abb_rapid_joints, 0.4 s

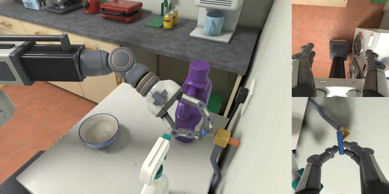R joints 63 89 111 -50 -40 18, 274 -863 238, -9 -90 -42, 61 -38 70, 10, tips 0 -13 145, 12 13 146, -12 16 147. L joints -19 113 191 0 -113 109, 581 -15 343, 0 0 -100, 0 -100 0, 126, tips 0 75 145, 12 -74 147, -12 -74 147. Torso joints 687. Camera -17 -896 574, 64 40 -65, 50 -86 -3
T_ROB_R: MoveAbsJ [62.6,89.4,110.9,-50.2,-40.0,18.1], vmax, fine, tool0;
T_ROB_R: g_MoveTo 10.1;
T_ROB_R: Set_thumb [0.0,-12.8,144.8];
T_ROB_R: Set_index [11.5,12.6,145.6];
T_ROB_R: Set_middle [-11.5,16.2,146.9];
T_ROB_L: MoveAbsJ [-19.2,113.3,190.7,0.0,-113.3,109.1], vmax, fine, tool0;
T_ROB_L: g_MoveTo 126.1;
T_ROB_L: Set_thumb [0.0,75.2,145.4];
T_ROB_L: Set_index [11.5,-74.1,146.5];
T_ROB_L: Set_middle [-11.5,-74.1,146.5];
Set_torso [687.4];

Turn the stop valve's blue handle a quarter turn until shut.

T_ROB_R: MoveAbsJ [63.2,88.3,108.0,-50.8,-39.3,38.1], vmax, fine, tool0;
T_ROB_R: g_MoveTo 0.0;
T_ROB_R: Set_thumb [0.0,-6.5,142.4];
T_ROB_R: Set_index [11.5,8.1,144.2];
T_ROB_R: Set_middle [-11.5,7.4,143.7];
